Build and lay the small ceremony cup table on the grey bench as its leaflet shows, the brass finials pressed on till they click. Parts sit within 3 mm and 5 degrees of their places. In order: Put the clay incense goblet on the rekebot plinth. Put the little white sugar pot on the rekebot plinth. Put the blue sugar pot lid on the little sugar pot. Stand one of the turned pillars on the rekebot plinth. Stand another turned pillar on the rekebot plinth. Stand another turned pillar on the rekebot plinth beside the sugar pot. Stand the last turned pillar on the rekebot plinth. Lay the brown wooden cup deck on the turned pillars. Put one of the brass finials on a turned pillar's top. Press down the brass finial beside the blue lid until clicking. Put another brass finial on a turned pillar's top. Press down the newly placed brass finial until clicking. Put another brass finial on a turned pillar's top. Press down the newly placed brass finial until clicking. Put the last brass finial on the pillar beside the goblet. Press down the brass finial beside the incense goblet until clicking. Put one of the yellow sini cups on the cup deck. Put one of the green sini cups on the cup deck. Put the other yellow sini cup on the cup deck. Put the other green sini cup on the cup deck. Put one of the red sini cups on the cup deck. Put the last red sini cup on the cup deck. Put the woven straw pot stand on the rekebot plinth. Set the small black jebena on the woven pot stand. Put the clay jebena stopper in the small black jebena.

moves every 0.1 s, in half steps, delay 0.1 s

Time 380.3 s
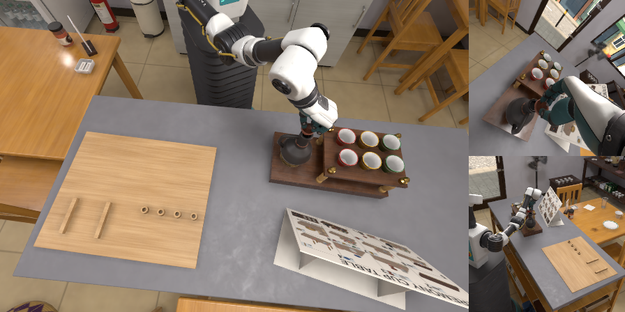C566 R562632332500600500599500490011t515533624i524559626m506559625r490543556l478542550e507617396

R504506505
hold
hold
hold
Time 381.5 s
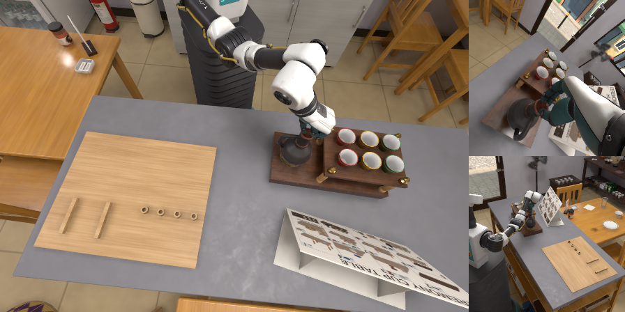C566 R563640332500600500600500491011t515533624i524559626m506559625r490543556l478542550e507623397

hold
Rt501511497i499493498m500495498
Rt500504499i500498499m500498499
Rt500499500i500501500m500501500
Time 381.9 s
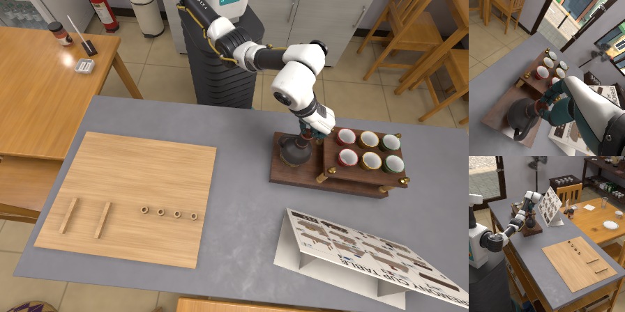C566 R563640332500600500600500491012t515532624i524559626m506560625r490543556l478542550e507622397

Rt500497500i500504500m500503500
Rt500495500i500505500m500505500
Rt500492500i500510500m500510500r500498504l500498504
Rt500495500i500507500m500507500r500499504l500499503
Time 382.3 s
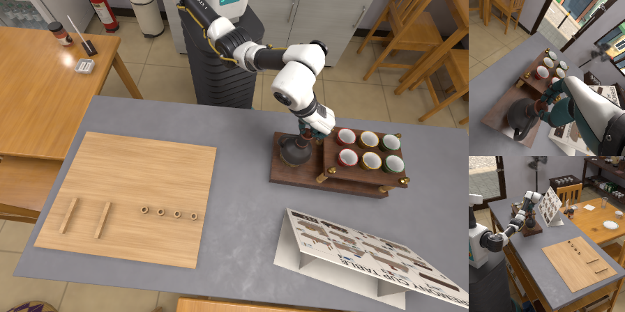C566 R563640332500600500600500491023t515527624i524565626m506565625r490542557l478541551e507622397

Rr500498507l501498505
Rl500499502
Rr499500504l500500502
R501494504r500500502l500500502
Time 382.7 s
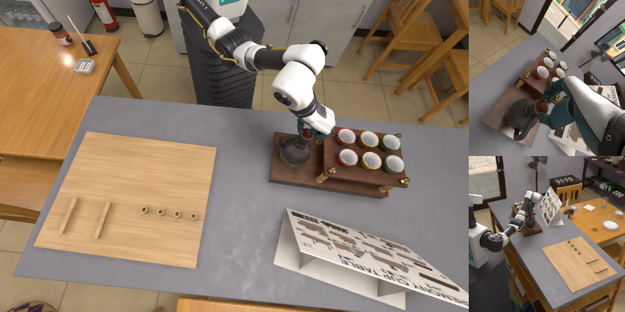C566 R563640332500600500600500491030t515524624i524569626m506569625r490540564l478540556e507622397

R501478504r500500502
R500458510
R503444529r500500501l500500502
R504440553
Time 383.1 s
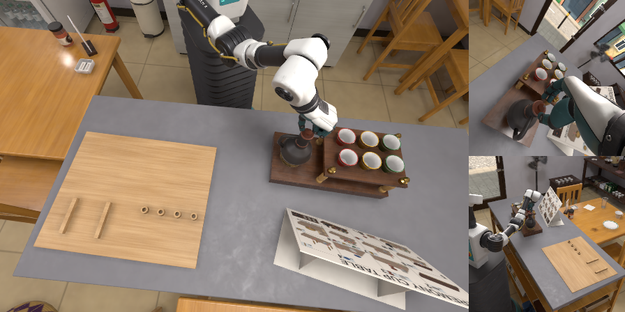C566 R563632335501600500600499491030t515524624i524569626m506569625r490540566l478540558e507620397

R508440571
R509442575l501500501
R507452563
R505466547
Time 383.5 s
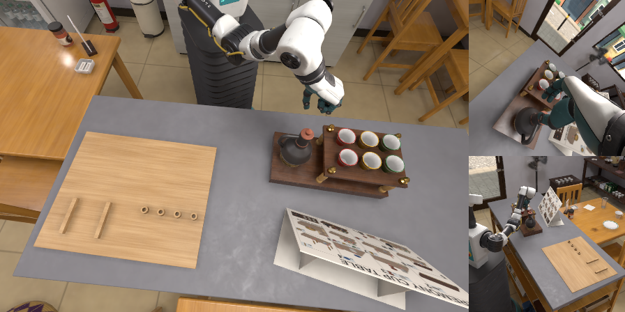C566 R564623347501600499600499491030t515524624i524569626m506569625r490540566l479540559e512623402

R503480526
hold
R500496503
hold
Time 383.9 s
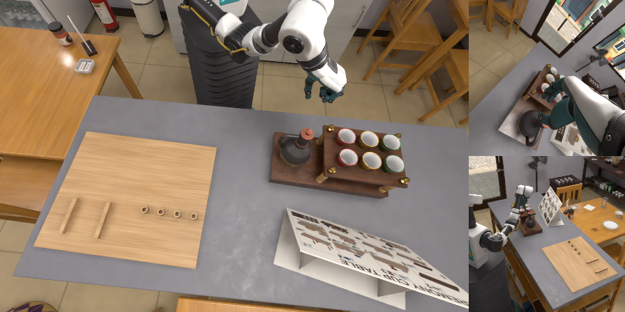C566 R564621350500600500600500491030t515524624i524569626m506569625r490540566l479540559e514623403

hold
hold
hold
hold
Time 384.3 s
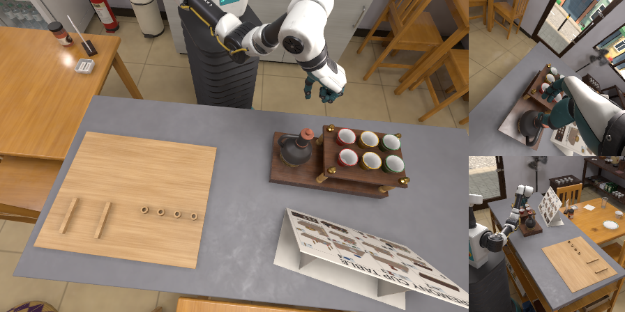C566 R564621350500600500600500491030t515524624i524569626m506569625r490540566l479540559e514623403

hold
hold
hold
hold
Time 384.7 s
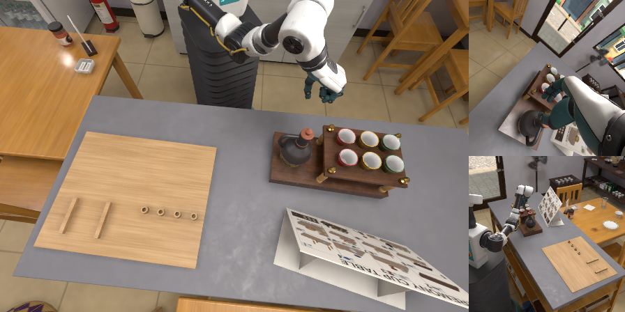C566 R564621350500600500600500491030t515524624i524569626m506569625r490540566l479540559e514623403

done
